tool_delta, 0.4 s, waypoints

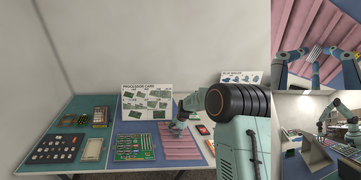R 293 662 429, -1 100 -1, 0 1 100, 40, tips 0 -28 147, 24 14 147, -24 14 147. Base. Camera 690, 0 56 83, 100 0 0

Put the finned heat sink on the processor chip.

R500500500500500500489t500505500i495497500m505497500 B499500500
